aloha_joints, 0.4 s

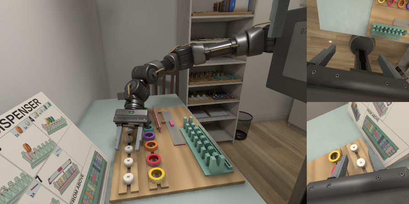R joints 78 19 -90 66 -34 21 -117, 672 9 84, 15 81 -57, 98 -19 0, 52. L joints 157 25 -117 122 -60 53 -173, 365 174 392, 0 0 -100, 0 -100 0, 110. Torso joints 704. Camera 607 422 389, -4 -93 -37, -100 6 -4
[2.748, 0.441, -2.037, 2.138, -1.048, 0.929, -3.015, 1.00, 1.365, 0.332, -1.578, 1.155, -0.593, 0.361, -2.041, 0.47, 0.704]

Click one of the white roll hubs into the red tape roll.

[2.748, 0.438, -2.037, 2.137, -1.049, 0.929, -3.014, 1.00, 1.350, 0.327, -1.585, 1.140, -0.580, 0.364, -2.054, 0.15, 0.704]
